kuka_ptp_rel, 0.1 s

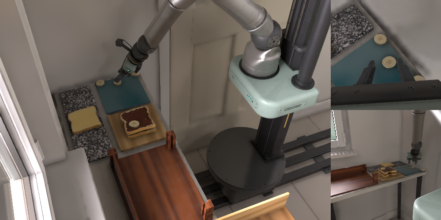R joints -1 40 -23 116 -21 -8 42, 582 -214 60, 49 -32 -81, -55 -84 0, 48. Torso joints 477. Base. Camera 840 1005 1118, -25 -65 -72, -93 36 -1

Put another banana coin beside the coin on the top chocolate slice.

PTP_REL {A1 0.40, A2 0.03, A3 0.20, A4 0.07, A5 0.28, A6 -0.20, A7 -0.53}
